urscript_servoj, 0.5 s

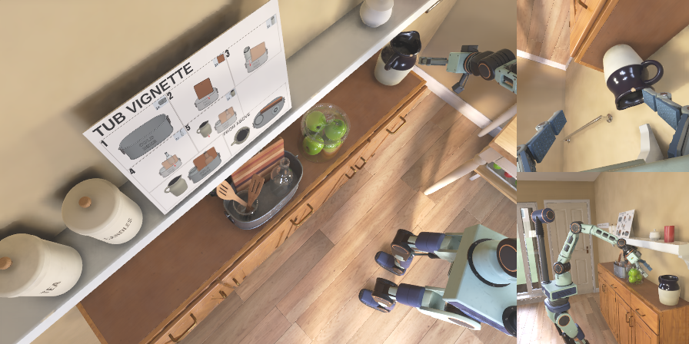R joints 58 24 8 93 -24 21 28, 439 -562 233, 35 -59 -73, 86 50 1, 137. Torso joints 400. Base. Camera 628 449 1154, 18 -32 -93, -87 -49 0
servoj([1.0112, 0.4253, 0.1398, 1.6314, -0.4226, 0.3652, 0.4808])
rq_move(1)
set_torso([0.400])
set_base([0.000, 0.000, 0.0000])

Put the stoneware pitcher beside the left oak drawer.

servoj([0.8635, 0.6772, 0.0970, 1.2566, -0.4545, 0.4981, 0.5492])
rq_move(0)
